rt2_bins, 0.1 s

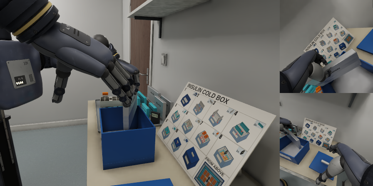R 598 -382 344, -15 37 -91, 93 38 0, 96, tips 15 -12 123, 21 106 124, 4 106 125, -13 107 122, -28 104 102. L 603 -18 251, 11 1 -99, -99 -3 -11, 7, tips 15 -32 124, 15 -62 125, 7 -45 63, -10 -42 56, -22 -42 51. Base. Camera 723 -671 435, -12 95 -27, 99 13 2

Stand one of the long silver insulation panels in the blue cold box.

0 128 128 128 128 128 128 0 128 128 128 128 128 128 128 128 128 128 128 128 128 128 128 128 128 113 127 126 130 255 128 128 128 128 128 128 128 128 128 128 128 128 128 128 128 128 128 128
